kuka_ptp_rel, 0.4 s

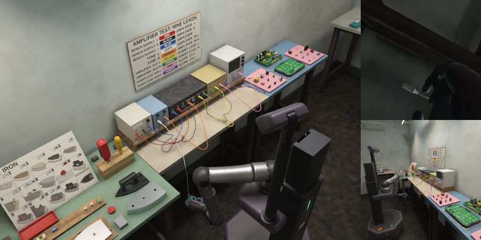R joints -55 85 5 106 -124 91 105, 420 217 458, 77 -59 -23, 61 79 1, 18, tips 17 24 106, 17 70 107, 6 43 74, -10 41 66, -22 40 59. Torso joints 416. Base. Camera -492 981 2113, 60 -47 -65, -65 -75 -6

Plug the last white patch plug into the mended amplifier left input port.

PTP_REL {A1 1.58, A2 0.13, A3 0.83, A4 -6.19, A5 3.95, A6 -2.85, A7 -4.72}
GRIP(18.1)
